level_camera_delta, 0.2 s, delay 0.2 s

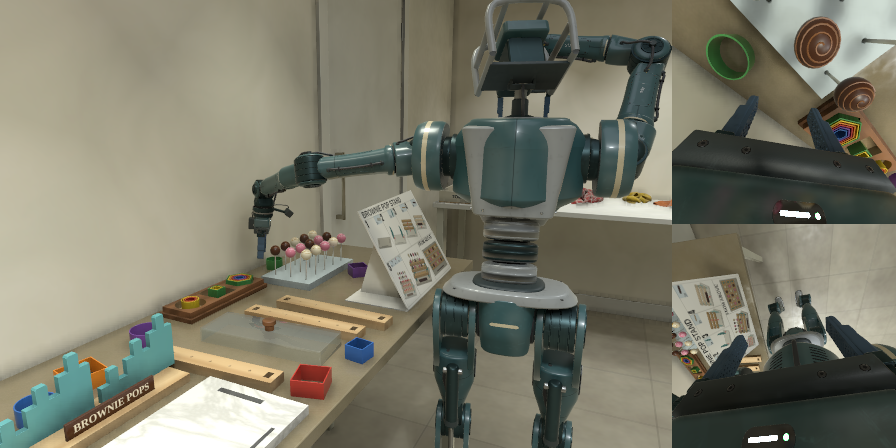R 534 25 1486, 0 100 0, 93 0 -37, 110. L -253 442 1617, -9 100 0, 5 0 -100, 69. Base. Camera 527, 0 21 98, 100 2 0

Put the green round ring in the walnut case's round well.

R500500500 L524505572500519503500 B500500500
